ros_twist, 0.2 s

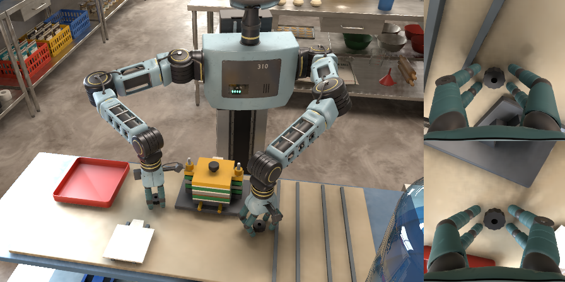R 424 -322 27, 0 0 -100, 99 16 0, 44, tips 18 -30 130, 19 30 131, -19 29 131, -19 -30 131. L 547 -16 27, 0 0 -100, 34 -94 0, 44, tips 19 30 131, 19 -30 131, -19 -30 131, -19 30 131. Base. Camera 1270 -171 897, -79 2 -61, 4 100 -1

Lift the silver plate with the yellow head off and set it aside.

right_twist: {linear: {x: 0.001, y: 0.001, z: 0.010}, angular: {x: 0.00, y: 0.00, z: 0.00}}
right_gripper: {position: 0.044}
right_thumb: {thumb_x: 0.000, thumb_y: 0.000, thumb_z: 0.000}
right_index: {index_x: 0.000, index_y: 0.000, index_z: 0.000}
right_middle: {middle_x: 0.000, middle_y: -0.001, middle_z: 0.005}
right_ring: {ring_x: 0.000, ring_y: 0.000, ring_z: 0.000}
left_twist: {linear: {x: -0.002, y: 0.001, z: 0.011}, angular: {x: 0.00, y: 0.00, z: 0.00}}
left_gripper: {position: 0.043}
left_thumb: {thumb_x: 0.000, thumb_y: 0.000, thumb_z: 0.000}
left_index: {index_x: 0.000, index_y: 0.000, index_z: 0.000}
left_middle: {middle_x: 0.000, middle_y: 0.000, middle_z: 0.000}
left_ring: {ring_x: 0.000, ring_y: 0.000, ring_z: 0.000}
cmd_vel: {linear: {x: 0.000, y: 0.000}, angular: {z: 0.00}}
